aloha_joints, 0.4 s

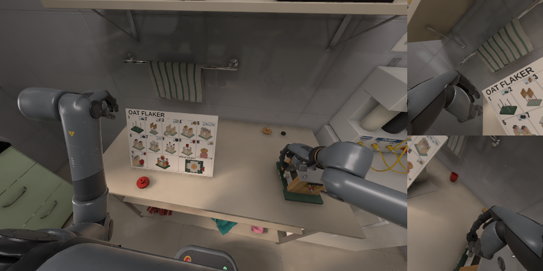R joints 5 95 -28 141 41 -48 61, 468 -259 172, 0 0 -100, 98 18 0, 9, tips 16 30 123, 25 65 124, 6 45 63, -14 42 56. L joints 10 20 22 136 14 -93 9, 500 420 317, 32 10 -94, -91 -24 -34, 14, tips 16 -31 123, 25 -62 124, 6 -62 124, -13 -40 66. Torso joints 693. Base. Camera 129 12 648, 68 11 -73, 16 -99 0
[0.170, 0.351, 0.381, 2.369, 0.249, -1.630, 0.152, 0.15, 0.016, -0.031, 0.123, 0.025, -0.062, 0.124, 0.006, -0.062, 0.124, -0.013, -0.040, 0.066, 0.091, 1.655, -0.493, 2.453, 0.719, -0.834, 1.061, 0.09, 0.016, 0.030, 0.123, 0.025, 0.065, 0.124, 0.006, 0.045, 0.063, -0.014, 0.042, 0.056, 0.693, 0.000, 0.000, 0.000]

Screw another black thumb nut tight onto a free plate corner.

[0.167, 0.349, 0.379, 2.371, 0.246, -1.628, 0.152, 0.15, 0.016, -0.031, 0.123, 0.025, -0.062, 0.124, 0.006, -0.062, 0.124, -0.013, -0.040, 0.066, -0.063, 2.198, -0.468, 2.447, 0.631, -0.347, 1.398, 0.00, 0.020, 0.049, 0.117, 0.023, 0.046, 0.117, 0.006, 0.045, 0.063, -0.013, 0.043, 0.056, 0.694, 0.000, 0.000, 0.000]
